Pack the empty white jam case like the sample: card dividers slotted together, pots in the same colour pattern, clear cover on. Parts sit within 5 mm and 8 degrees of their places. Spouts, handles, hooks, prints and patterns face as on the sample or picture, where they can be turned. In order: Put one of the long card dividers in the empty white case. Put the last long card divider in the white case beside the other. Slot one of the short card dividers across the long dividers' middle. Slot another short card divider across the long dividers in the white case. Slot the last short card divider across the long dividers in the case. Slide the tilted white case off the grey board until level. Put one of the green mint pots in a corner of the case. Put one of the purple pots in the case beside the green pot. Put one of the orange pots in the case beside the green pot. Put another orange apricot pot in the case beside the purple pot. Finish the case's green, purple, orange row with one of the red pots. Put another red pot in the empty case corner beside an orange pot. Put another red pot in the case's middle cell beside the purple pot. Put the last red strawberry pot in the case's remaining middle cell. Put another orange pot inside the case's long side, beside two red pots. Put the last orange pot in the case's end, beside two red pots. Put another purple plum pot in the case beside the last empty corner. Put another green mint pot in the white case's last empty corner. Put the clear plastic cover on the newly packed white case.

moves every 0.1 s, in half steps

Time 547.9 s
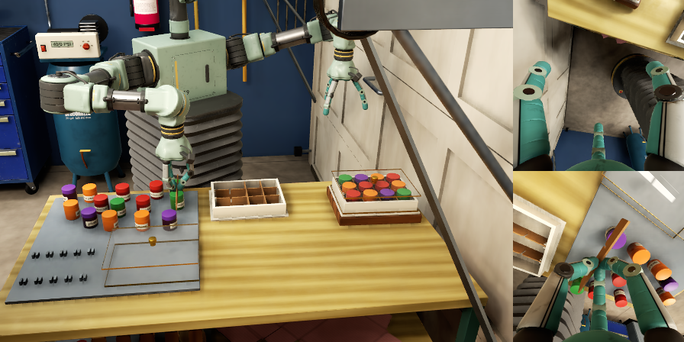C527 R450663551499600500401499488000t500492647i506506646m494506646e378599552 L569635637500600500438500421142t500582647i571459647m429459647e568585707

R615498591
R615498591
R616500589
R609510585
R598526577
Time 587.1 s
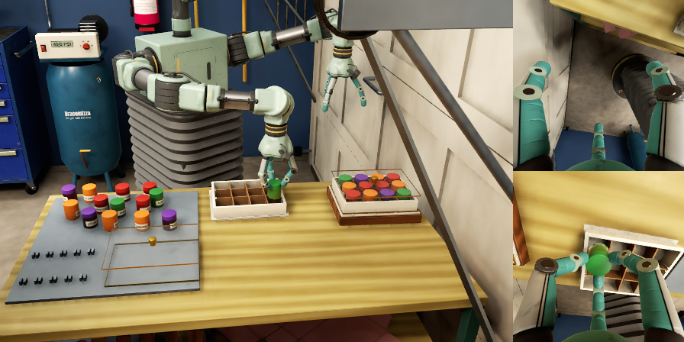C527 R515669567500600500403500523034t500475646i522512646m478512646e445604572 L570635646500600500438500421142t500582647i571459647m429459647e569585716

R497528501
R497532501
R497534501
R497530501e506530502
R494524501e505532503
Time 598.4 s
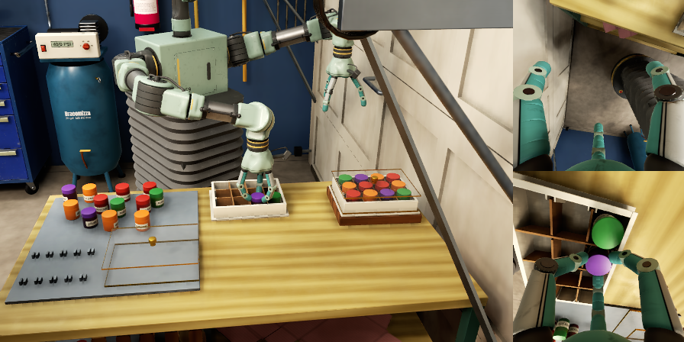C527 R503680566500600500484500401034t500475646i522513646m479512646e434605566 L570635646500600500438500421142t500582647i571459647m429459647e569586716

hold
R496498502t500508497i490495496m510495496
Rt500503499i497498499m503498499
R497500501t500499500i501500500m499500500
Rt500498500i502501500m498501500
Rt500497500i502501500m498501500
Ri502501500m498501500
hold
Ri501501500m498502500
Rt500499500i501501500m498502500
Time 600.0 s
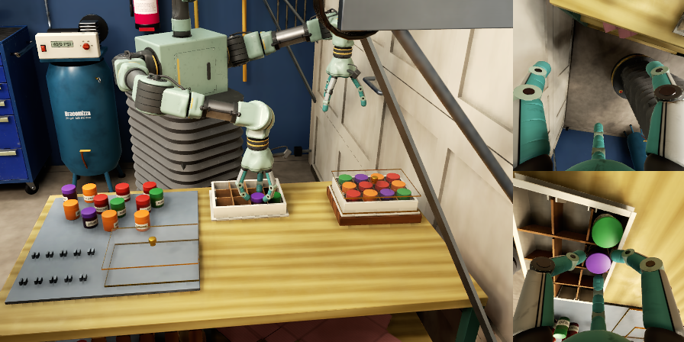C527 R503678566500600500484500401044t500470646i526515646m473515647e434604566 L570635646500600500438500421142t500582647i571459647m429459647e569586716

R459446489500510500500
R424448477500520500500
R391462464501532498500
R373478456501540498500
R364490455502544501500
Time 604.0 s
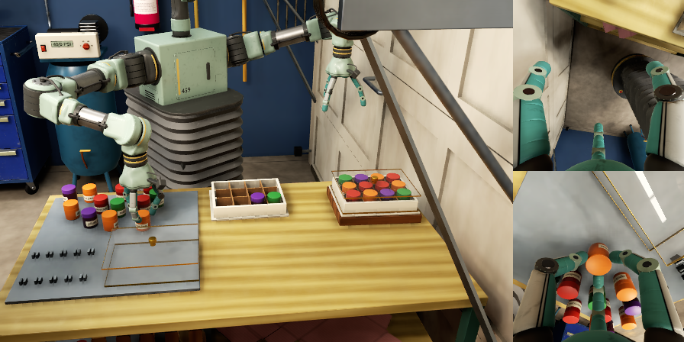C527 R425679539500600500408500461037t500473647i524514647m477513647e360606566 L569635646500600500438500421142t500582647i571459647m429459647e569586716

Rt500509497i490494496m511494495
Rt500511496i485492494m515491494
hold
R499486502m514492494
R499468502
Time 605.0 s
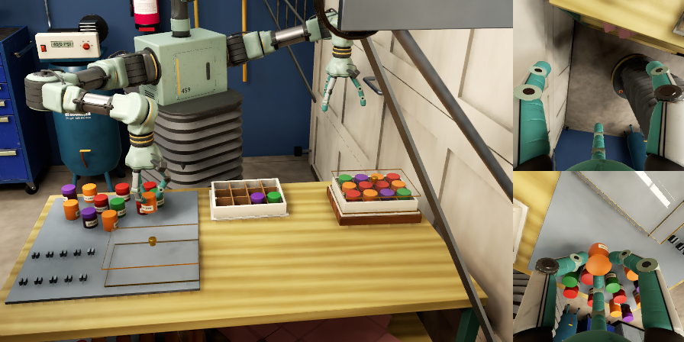C527 R431665542500600500401500484034t500475647i522512646m479512646e363601565 L569635646500600500438500421142t500582647i571459647m429459647e569586716

R587474543500576500500
R591486544500578500500
R593492545500578500500
R592496546500578500500
R592496546500578500500
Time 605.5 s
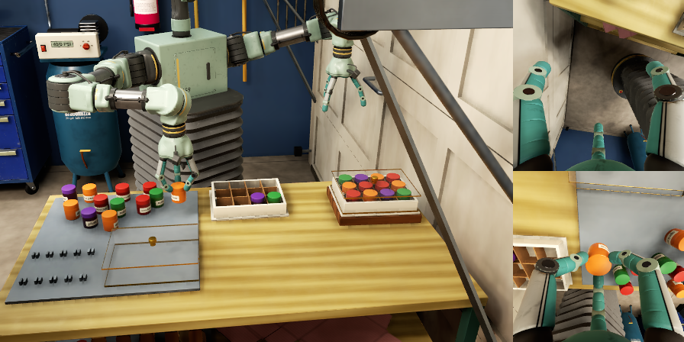C527 R451663551500600500408500539034t500475647i522512646m479512646e379601560 L569635646500600500438500421142t500582647i571459647m429459647e569586716

R592496546500578500500
R593496545501578498500
R591496544499578497500
R591496544498578499500
R590496545500578500500
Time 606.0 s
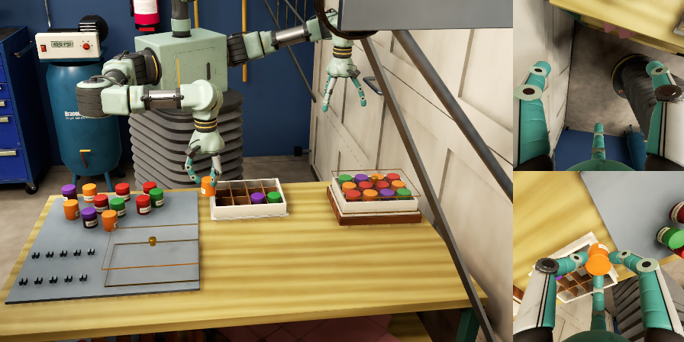C527 R470663560500600500444500583034t500475647i522512646m479512646e398604558 L569635646500600500438500421142t500582647i571459647m429459647e569586716

R590496545500580500500
R592496546500578500500
R592496546498578499500t500511496m515493494
R590496545498578499500
R590496545499578497500
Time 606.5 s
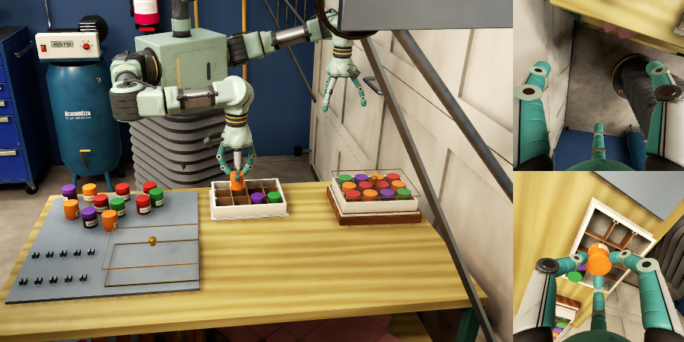C527 R490662569500600500497500600034t500475646i522512646m479513646e418607560 L570635646500600500438500421142t500582647i571459647m429459647e569586716

R591496544501578498500
R591498544501578498500
R590504542500574500500
R585512542500564500500
R568522535500546500500
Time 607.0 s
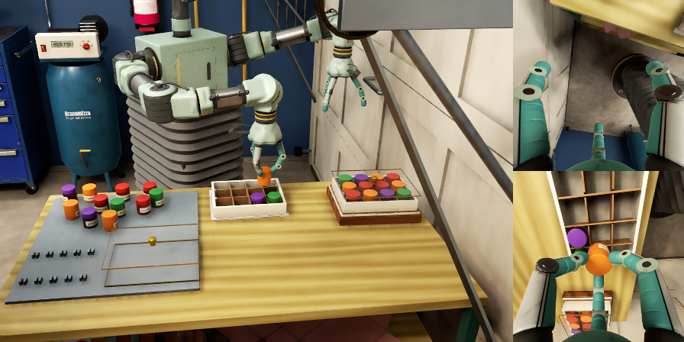C527 R510664578499600500548500588034t500475646i522513646m479513646e438610568 L570635646500600500438500421142t500582647i571459647m429459647e569586716

R543530522
R516528511
R502518504
hold
hold
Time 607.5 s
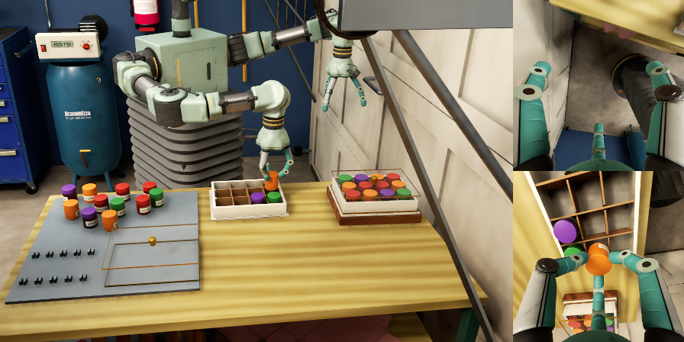C527 R514669580500600500554500584034t500475646i522513646m479513646e444614571 L570635646500600500438500421142t500582647i571459647m429459647e569586716

hold
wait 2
R496498499500502500500
R494498498
hold
R496496499i486494494
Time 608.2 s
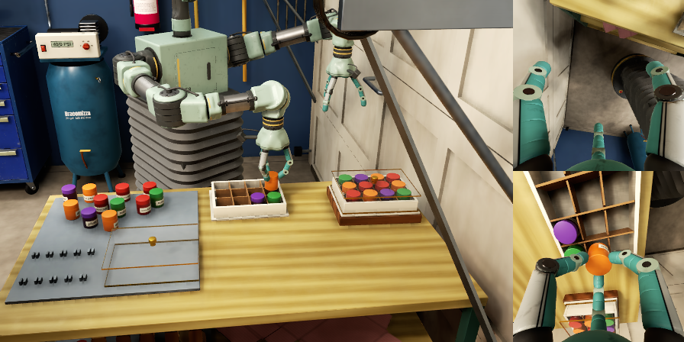C527 R513669579500600500555500584034t500475646i522513646m479513646e444614571 L570635646500600500438500421142t500582647i571459647m429459647e569586716

hold
hold
R497502501
R498508499
R498518499
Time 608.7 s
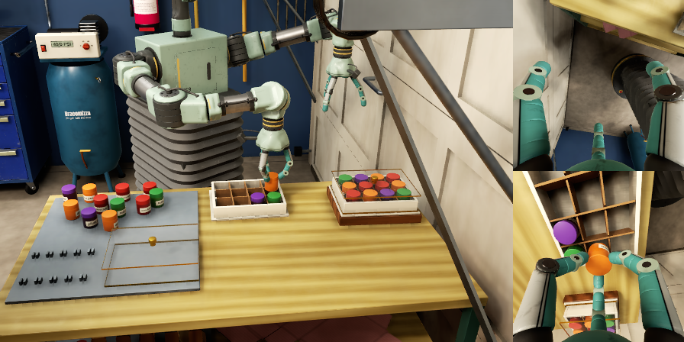C527 R514670579500600500555500584034t500475646i522513646m479513647e444615571 L570635646500600500438500421142t500582647i571459647m429459647e569586716

R497526501
R499532502
R499534502
R497530501
R497526501
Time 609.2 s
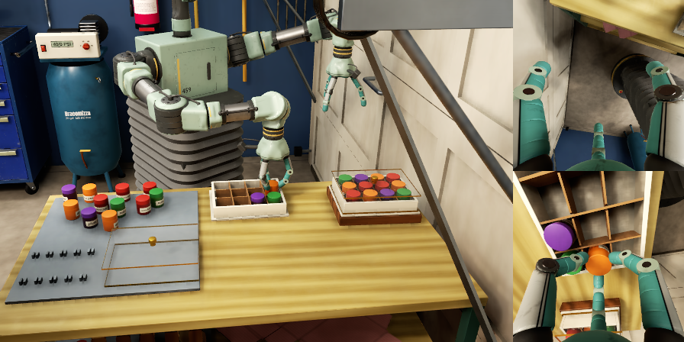C527 R514677579500600500555500584034t500475646i522513646m479513647e444619571 L570635646500600500438500421142t500582647i571459647m429459647e569586716

R497516501
R497510501
hold
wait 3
R497498501t500505498i493497497m508496497
R497500501t500499500i499500500m501500500
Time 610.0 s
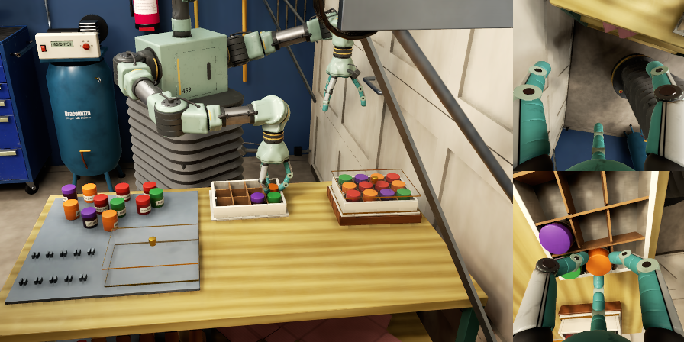C527 R514679579500600500555500584034t500475646i522513646m479513647e444621571 L570635646500600500438500421142t500582647i571459647m429459647e569586716

Rt500498500i501501500m499501500
Rt500497500i502501500m498501500
Rt500497500i503502500m497502500
hold
Rt500498500i501501500m497502500
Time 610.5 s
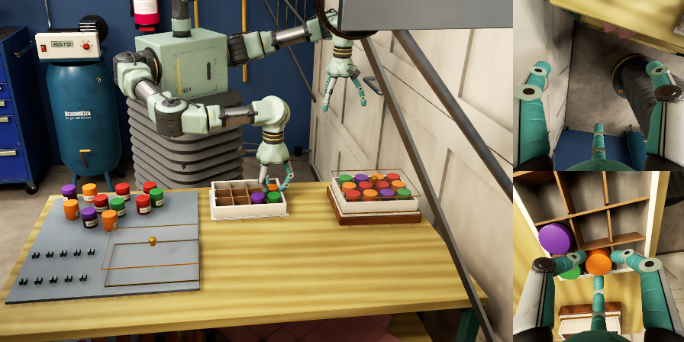C527 R514680579500600500555500584042t500471647i526515646m475515647e444621571 L570635646500600500438500421142t500582647i571459647m429459647e569586716

Ri501500500m498501500
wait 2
R496496502
R496492502
R496480499
R494464498
R474452492t500498500i502501500m498501500
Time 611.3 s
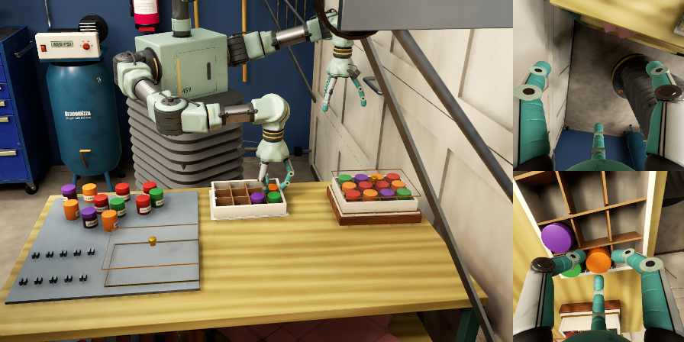C527 R514678579500600500555500584045t500470647i526515647m474516647e443620571 L570635646500600500438500421142t500582647i571459647m429459647e569586716

R440448481
R406456467t500498500
R381472457
R369486454
R366494451
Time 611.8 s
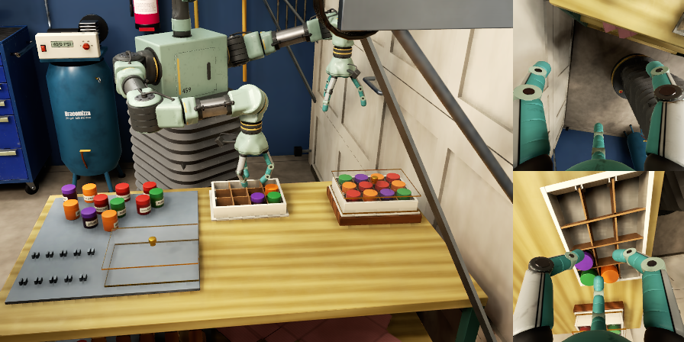C527 R496670573500600500555500584049t500467647i528516647m472517647e426615563 L569635646500600500438500421142t500582647i571459647m429459647e569586716

R365496453
R365496453e369504478
R365496453500502500500e368508487
R364496450e372502495
R364496450
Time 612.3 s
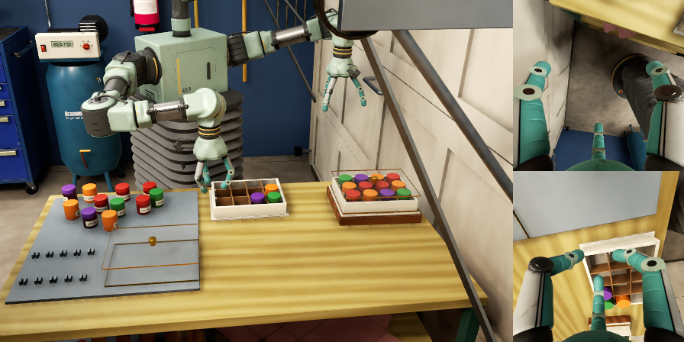C527 R468669562501600500555500583049t500467647i528516647m472517647e397616558 L569635646500600500439500421142t500582647i571459647m429459647e569585716

R365498453
R366496454
R366496454
R366496451
R365496453
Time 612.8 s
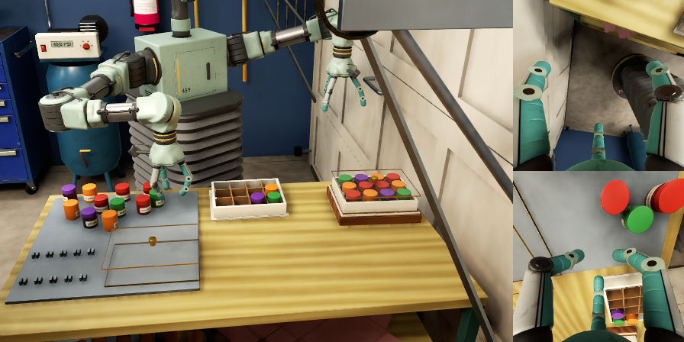C527 R439669552501600500555500583049t500467647i528516647m472517647e369614562 L569635646500600500438500421142t500582647i571459647m429459647e569586716

R368496452
R368496452
R371500455
R379504458
R397512466
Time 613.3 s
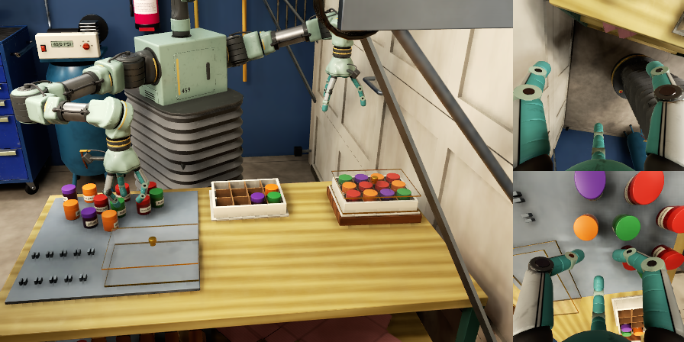C527 R412669542501600500555499583049t500467647i528516647m472517647e348612572 L569635646500600500438500421142t500582647i571459647m429459647e569586716

R428518474499502502500
R457518488
R482512495
hold
hold
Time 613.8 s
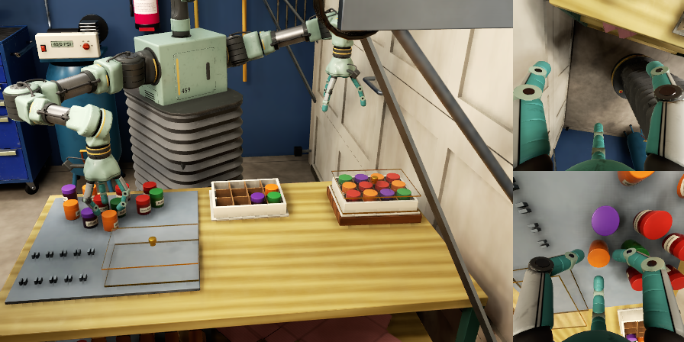C527 R402673538500600500556500583049t500467647i528516647m472517647e342613576 L569635646500600500439500421142t500582647i571459647m429459647e569586716

hold
hold
hold
R502496504
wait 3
R502506504
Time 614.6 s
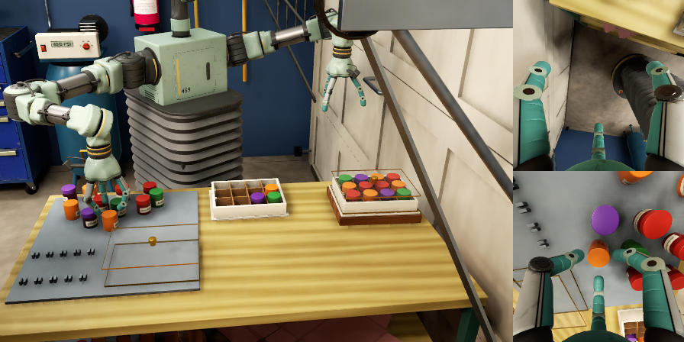C527 R402673538500600500556500583049t500467647i528516647m472517647e342613576 L569635646500600500438500421142t500582647i571459647m429459647e569586716

R503516502
R502524504
R501526503t500504500i496498500m504497500
R501522503t500505500m505497500
R501516503t500505500i496498500m505497500
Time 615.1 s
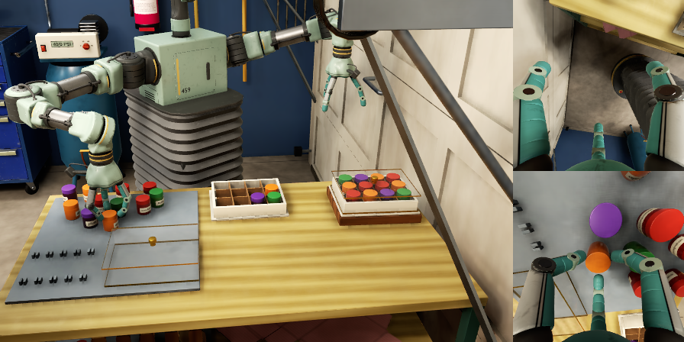C527 R403678538500600500556500583042t500471647i525514647m475515647e343614576 L569635646500600500438500421142t500582647i571459647m429459647e569586716

Rt500505500i496498500m505497500
Rt500505500i496498500m505497500
Rt500499500i496498500m505497500
Rt500503499i496497499m505497498
Rt500507497i491494496m509494495
Rt500513495i486492493m514492492
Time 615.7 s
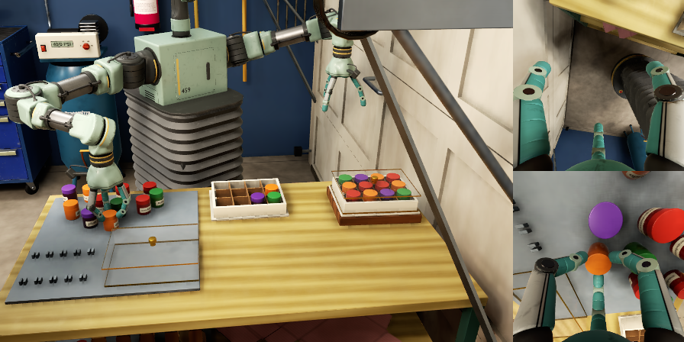C527 R403679539500600500556500583035t500474647i523513647m479512647e343614576 L569635646500600500438500421142t500582647i571459647m429459647e569586716

R499498502
R499498502m513492494
R499488502t500511496
R499470502
R507442505500494500500
R523418509500486500500
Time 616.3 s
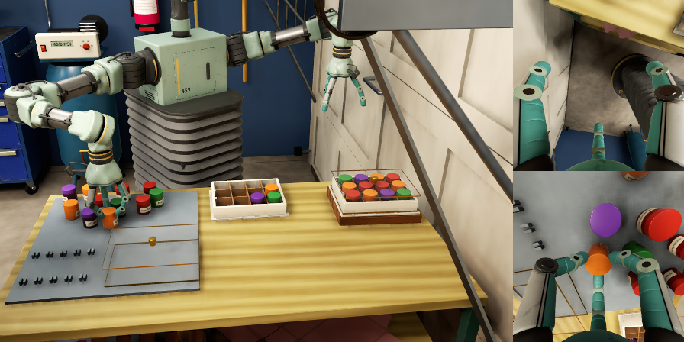C527 R403675538500600500556500583034t500474646i522513646m479512646e343613576 L569635646500600500438500421142t500582647i571459647m429459647e569586716

R551412518500474500500
R581426527500464500500e558480462
R607452535500458500500e577484451
R622474538500454500500e591490449
R628490540500454500500e604498448
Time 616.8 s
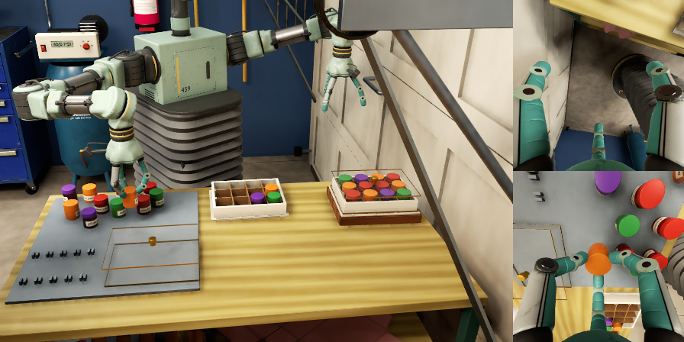C527 R419662543500600500534500594034t500474646i522513646m479512646e354610568 L569635646500600500438500421142t500582647i571459647m429459647e569585716

R630494541500454500500e611500452
R630496541500454500500e613496459 Le499500494
R627496541501454498500
R627496541501454498500
R628496540499454497500
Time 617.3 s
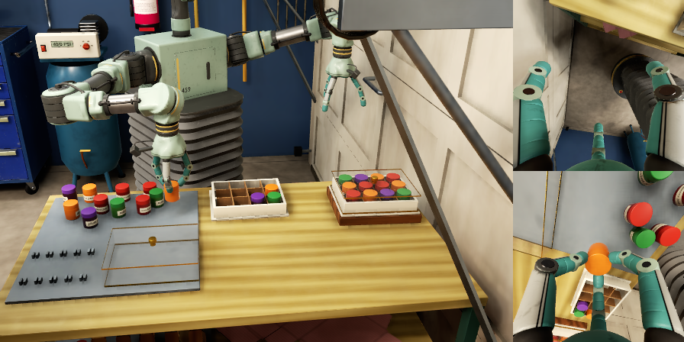C527 R447662551500600501500499600034t500474646i522513646m479512646e377609560 L569635646500600500438500421142t500582647i571459647m429459647e569585716

R628496540498454499500
R628496540498454499500
R627496541500454500500
R627498541500454500500
R621504540500456500500i488491494
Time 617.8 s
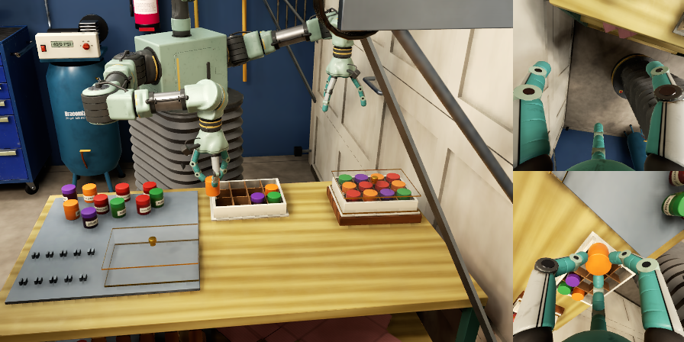C527 R472662558500600500470500595034t500474646i522513646m479512646e404607558 L569635646500600500438500421142t500582647i571459647m429459647e569585716

R612514536499462497500
R586524527499472497500
R551532518
R520528509
R505516503
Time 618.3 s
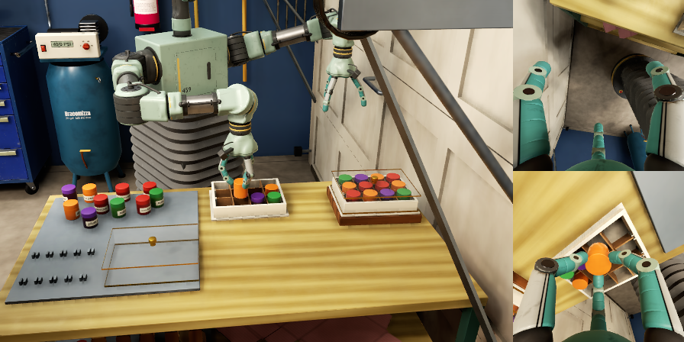C527 R491667564500600500450500586034t500474646i522512646m479512646e420610561 L570635646500600500438500421142t500582647i571459647m429459647e569585716

hold
R497500501
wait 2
R497496501
hold
R496496499
R494496498
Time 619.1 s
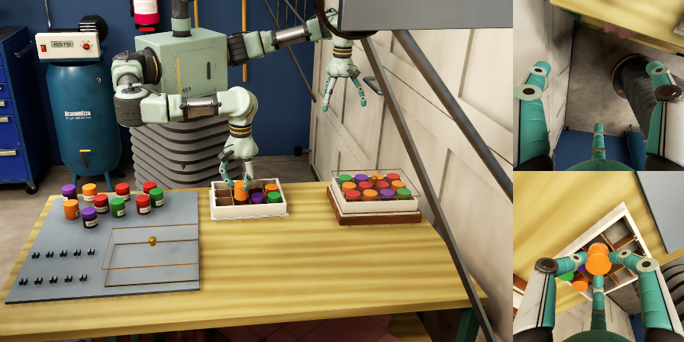C527 R491669564500600500450500587034t500474646i522512646m479512646e421610561 L570635646500600500438500421142t500582647i571459647m429459647e569585716

hold
hold
hold
R498502503
R498510503
R498520503
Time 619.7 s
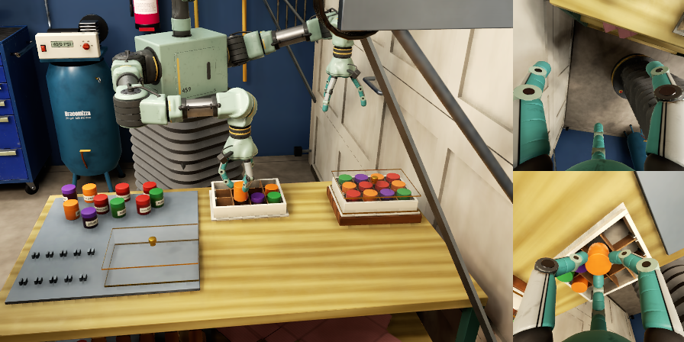C527 R491670564500600500450500587034t500474646i522512646m479512646e420611561 L570635646500600500438500421142t500582647i571459647m429459647e569585716

R499528502
R499532502
R497536501
R497530501
R497524501m512492495
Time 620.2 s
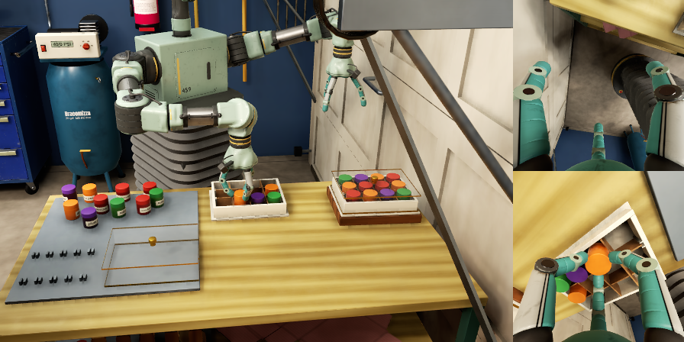C527 R491677564500600500450500587034t500474646i522512646m479512646e420615561 L570635646500600500438500421142t500582647i571459647m429459647e569585716

R496516502
R496510502
hold
R499500502
hold
hold
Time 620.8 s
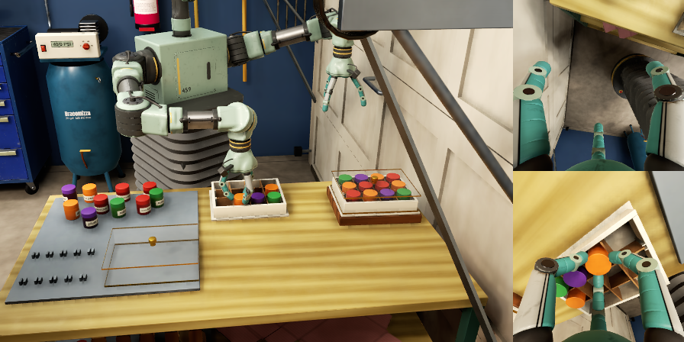C527 R491679564500600500450500587034t500474646i522512646m479512647e420617561 L570635646500600500438500421142t500582647i571459647m429459647e569585716

hold
R497498501t500509497i490494496m509494496
Rt500503499i497498499m503498499
Rt500499500i501500500m499500500
R497498501t500498500i502501500m498501500
Rt500497500i503501500m497502500
Rt500497500i503501500
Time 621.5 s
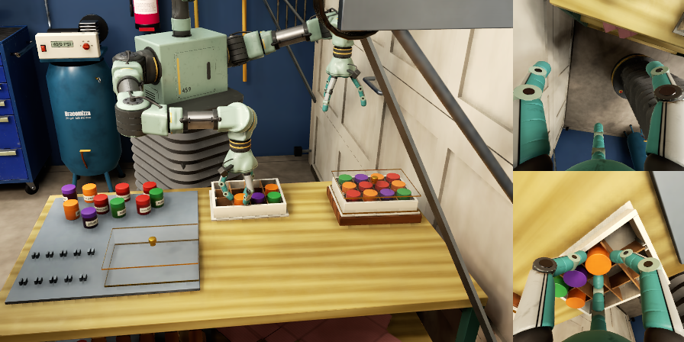C527 R491679564500600500450500587040t500471647i525514646m476513647e420617561 L570635646500600500438500421142t500582647i571459647m429459647e569585716

Rt500498500i502501500m497502500
Ri501501500
hold
Ri500501500
hold
R497496501
R497490501
R494472501
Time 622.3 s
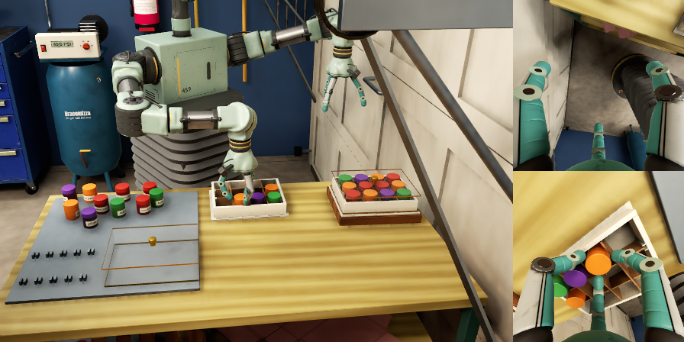C527 R491679564500600500450500587044t500470647i526515647m474515647e420617561 L570635646500600500438500421142t500582647i571459647m429459647e569585716

R488456504500498500500t500498500i502501500m498501500
R457446509500490500500
R421450519500482500500t500498500
R387464527500470500500
R367480530500462500500
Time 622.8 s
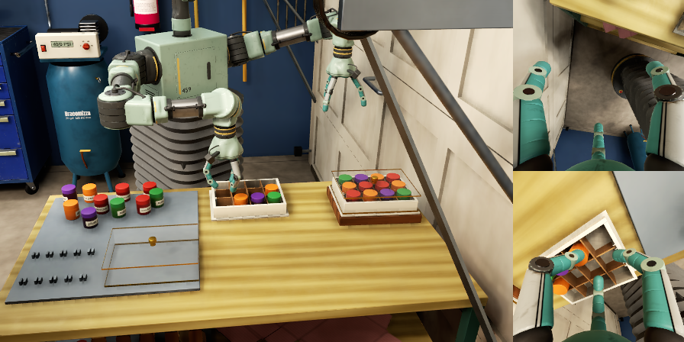C527 R481670567501600500442501582048t500468647i528516647m472516647e410611559 L570635646500600500438500421142t500582647i571459647m429459647e569585716

R359490532502458501500
R359494532502456501500
R361496533502456501500
R361496533501454503500
R361496533501454503500
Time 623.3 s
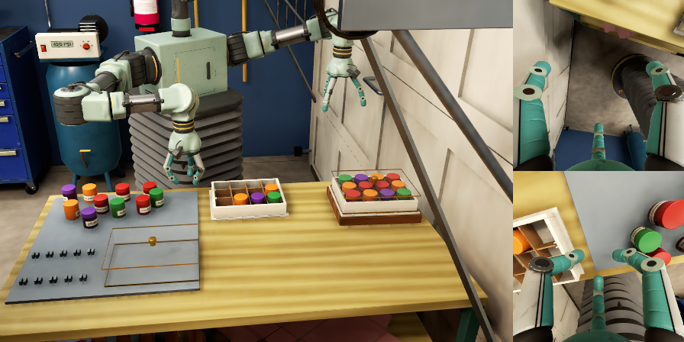C527 R452669573500600500420500560049t500467647i528516647m472516647e382609559 L569635646500600500438500421142t500582647i571459647m429459647e569585716

R361496533500456500500
R366500532500456500500
R377508530502456501500
R409516522502460501500
R441520515502468501500
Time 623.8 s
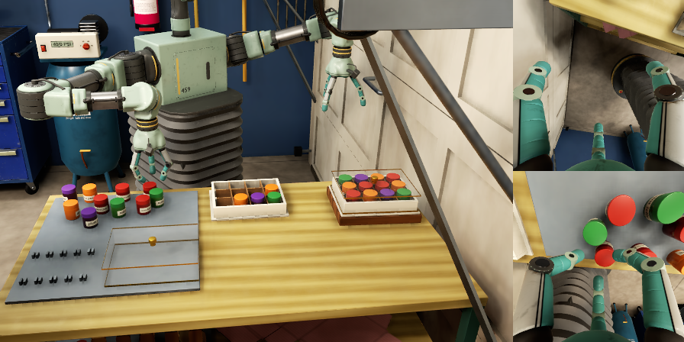C527 R424671580500600500404500528049t500467647i528516647m472516647e356609568 L569634646500600500438500421142t500582647i571459647m429459647e569585716

R470516508499480502500
hold
hold
hold
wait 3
R501500503
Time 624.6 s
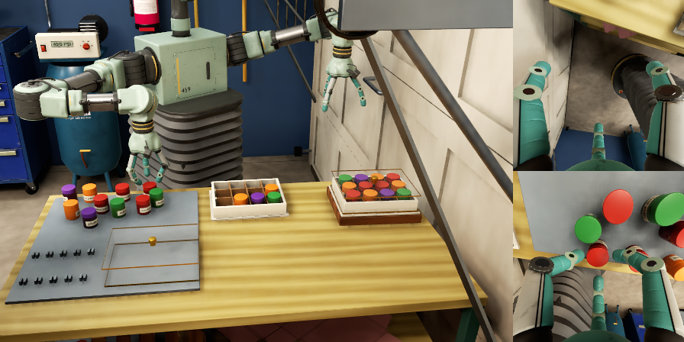C527 R421673580500600500403500522049t500467647i528516647m472516647e352610570 L569635646500600500438500421142t500582647i571459647m429459647e569585716

hold
hold
R501498503
hold
hold
R499486502500476500500
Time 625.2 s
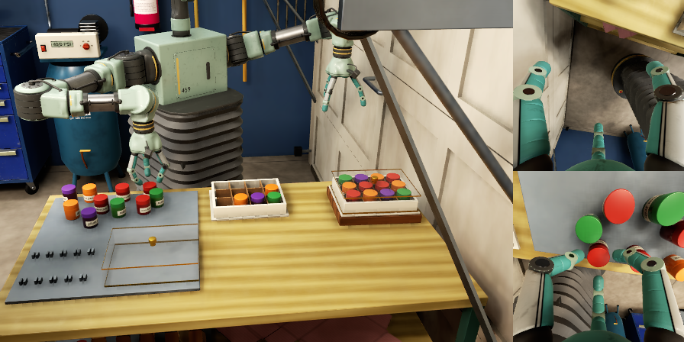C527 R422673580500600500402500522049t500467647i528516647m472516647e352610569 L569635646500600500438500421142t500582647i571459647m429459647e569585716

R501478503500454500500
R501488503500436500500
R501506503500434500500
R499512502500452500500
hold
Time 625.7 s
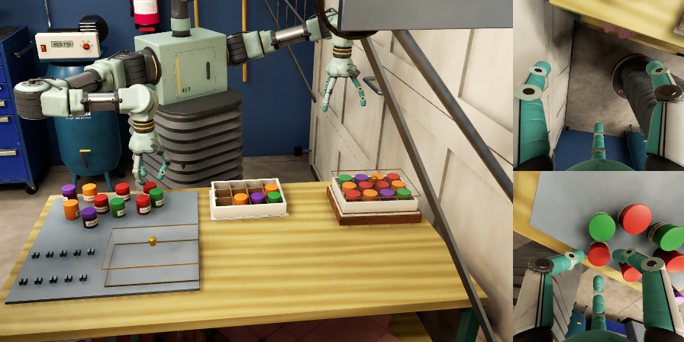C527 R422673581500600500401500483049t500467647i528516647m472516647e353609569 L569635646500600500438500421142t500582647i571459647m429459647e569585716

hold
R499500502500498500500
hold
hold
R499506502
